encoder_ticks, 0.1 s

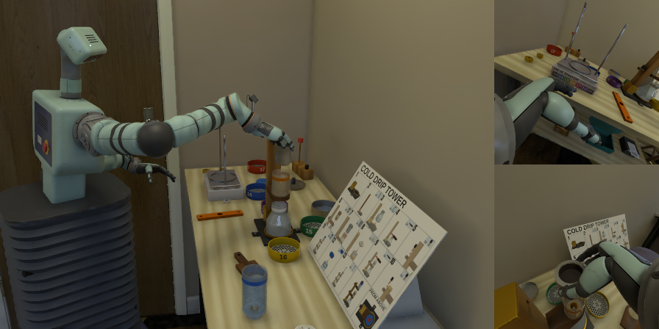R joints 11 101 4 108 79 -79 146, 517 -521 1115, 66 17 -73, 21 -98 -4, 35, tips 13 6 104, 13 70 105, 6 38 53. L joints -5 16 -36 132 27 -52 88, 334 -22 876, 8 -92 -39, -99 -13 11, 81, tips 13 10 103, 18 -89 104, 3 -90 105. Torso joints 239. Base. Camera -366 -1604 1570, 53 77 -35, 82 -57 0
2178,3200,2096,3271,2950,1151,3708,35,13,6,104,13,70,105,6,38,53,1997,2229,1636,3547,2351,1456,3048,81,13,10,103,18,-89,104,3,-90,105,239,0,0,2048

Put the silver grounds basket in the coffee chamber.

2104,3182,2153,3291,2923,1150,3726,20,14,23,104,14,52,103,6,38,53,1997,2228,1636,3546,2351,1454,3048,81,13,10,103,18,-89,104,3,-90,105,239,0,0,2048
